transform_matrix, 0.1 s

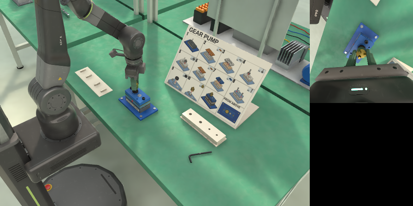R 395 -62 115, 0 0 -100, 77 64 0, 29. Base. Camera -110 -808 879, 46 55 -70, 78 -63 1
matrix: -0.640 0.768 0.000 0.395 0.768 0.640 -0.003 -0.062 -0.002 -0.002 -1.000 0.115; gripper: 0.029
base: 0.000 0.000 0.000

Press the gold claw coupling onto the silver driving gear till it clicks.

matrix: -0.640 0.768 0.002 0.396 0.768 0.640 -0.003 -0.062 -0.003 0.000 -1.000 0.106; gripper: 0.018
